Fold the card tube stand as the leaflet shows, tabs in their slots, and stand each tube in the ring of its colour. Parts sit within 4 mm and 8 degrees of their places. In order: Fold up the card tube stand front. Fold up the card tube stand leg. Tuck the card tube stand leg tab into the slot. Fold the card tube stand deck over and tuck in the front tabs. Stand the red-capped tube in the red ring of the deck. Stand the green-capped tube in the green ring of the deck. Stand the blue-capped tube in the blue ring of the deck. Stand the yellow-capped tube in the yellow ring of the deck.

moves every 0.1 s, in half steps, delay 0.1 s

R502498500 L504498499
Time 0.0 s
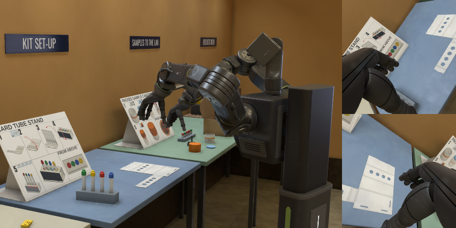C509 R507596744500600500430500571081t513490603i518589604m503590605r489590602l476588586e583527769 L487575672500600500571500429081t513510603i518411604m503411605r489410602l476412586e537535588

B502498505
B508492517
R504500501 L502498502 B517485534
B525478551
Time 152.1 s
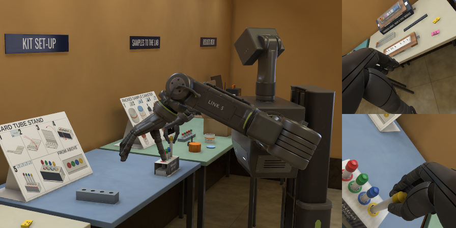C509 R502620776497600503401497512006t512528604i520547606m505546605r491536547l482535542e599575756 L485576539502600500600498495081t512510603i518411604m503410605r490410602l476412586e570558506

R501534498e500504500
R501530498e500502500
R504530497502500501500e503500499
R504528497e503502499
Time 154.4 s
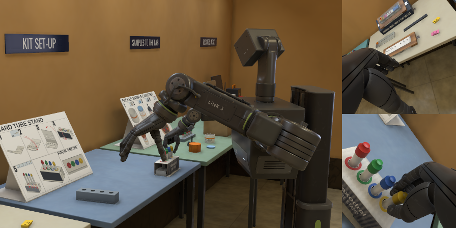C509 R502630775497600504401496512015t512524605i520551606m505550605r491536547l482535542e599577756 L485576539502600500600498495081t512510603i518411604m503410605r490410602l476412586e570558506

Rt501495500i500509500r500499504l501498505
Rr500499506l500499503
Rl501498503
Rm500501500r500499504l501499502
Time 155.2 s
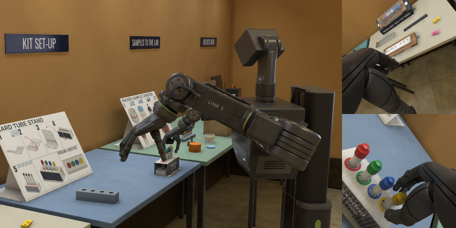C509 R502627775497600504401496512032t513517605i520562606m505562605r492534555l482532549e599576756 L485576539502600500600498495081t512510603i518411604m503410605r490410602l476412586e570558506

R520420497t500494500i500506500m500506500e518496492
R547416494t500497500i500504500m500504500e541502479
R577422492t500495500i500505500m500504500
R595432489t500497500i500503500m500504500
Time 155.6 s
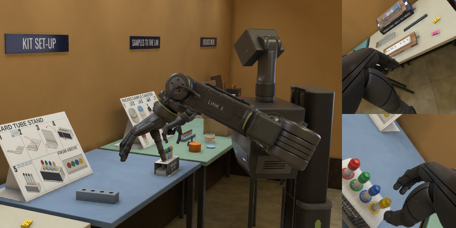C509 R506615775497600504401496512039t512514605i520566606m505566605r492534555l482533550e605575753 L485576539502600500600498495081t512510603i518411604m503410605r490410602l476412586e571557505

R593450489t500495500i500505500m500504500
R574464491t500490500i500509500m500509500
R547478494t500487500i500512500m500512500
hold
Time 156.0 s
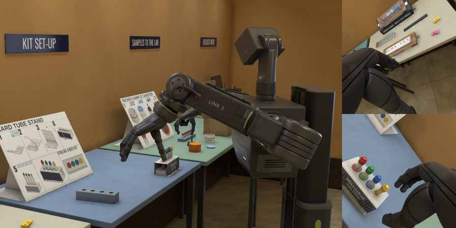C509 R520606773496600504401496512055t512506605i520574606m505574605r492534555l482533550e615575747 L486576539501600500600499495081t512510603i518411604m503410605r490410602l476412586e571557505

hold
R503500499
hold
hold
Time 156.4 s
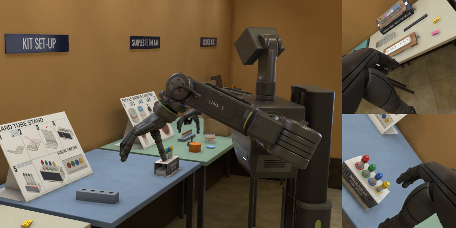C509 R522605773497600504401496512070t512498605i520580606m505581605r492534555l482533550e616575746 L485576539502600500600498495081t512510603i518411604m503410605r490410602l476412586e571557505

hold
hold
hold
hold
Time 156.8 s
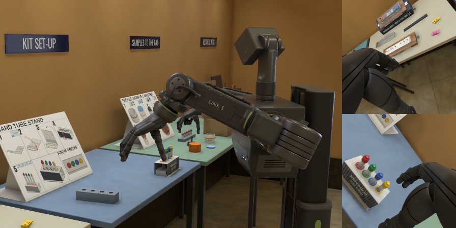C509 R522606773497600504401496512070t512498605i520580606m505581605r492534555l482533550e616575746 L485576539501600500600499495081t512510603i518411604m503410605r490410602l476412586e571557505

hold
hold
hold
hold
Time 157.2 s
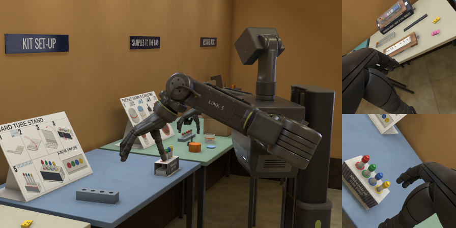C509 R522606773497600504401496512070t512498605i520580606m505581605r492534555l482533550e616575746 L485576539501600500600499495081t512510603i518411604m503410605r490410602l476412586e571557505

done
